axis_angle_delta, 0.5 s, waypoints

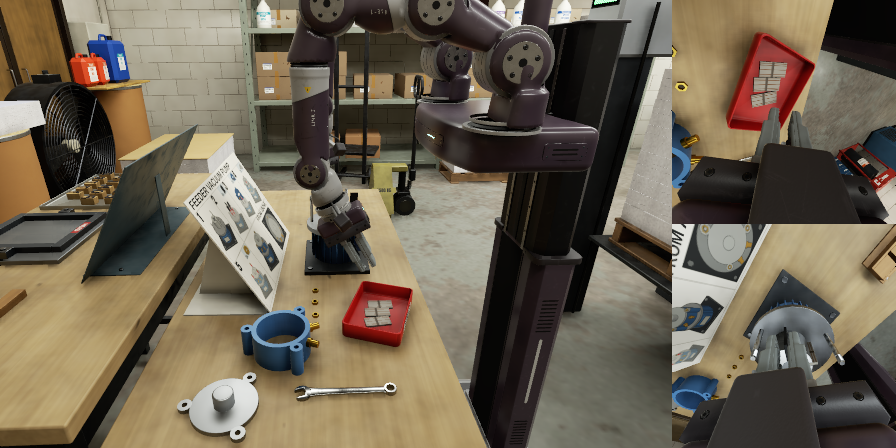R 388 -132 185, 1 0 -100, -70 -71 0, 14. L 292 167 132, -47 4 -88, -88 3 47, 14. Base. Camera 373 892 534, -2 -92 -40, -100 3 -1

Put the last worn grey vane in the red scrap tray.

right position: -2.5 -6.1 2.7; rotation: -0.03 0.04 1.00 8.0; gripper: 2.0
left position: 0.9 -8.6 4.9; rotation: 0.47 -0.29 0.83 45.7
base: 0.0 0.0 0.0
